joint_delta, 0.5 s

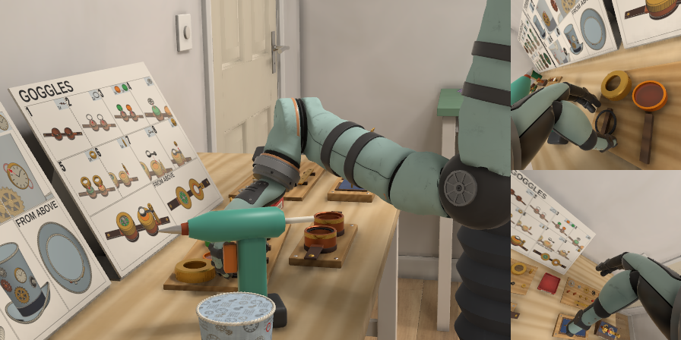R joints 123 43 -92 116 -124 89 -105, 405 1 406, 0 0 -100, 100 0 0, 81, tips 13 -10 103, 18 89 104, 3 90 105. L joints 3 11 -11 104 18 -127 128, 369 318 28, 0 0 -100, -21 -98 0, 49, tips 13 -9 105, 20 -70 105, 6 -70 105. Torso joints 362. Camera -214 1082 374, 57 -79 -22, -81 -58 -3

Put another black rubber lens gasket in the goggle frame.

R499500500500499500501500 L503524477486524502531501t500500500i500500500m500500500
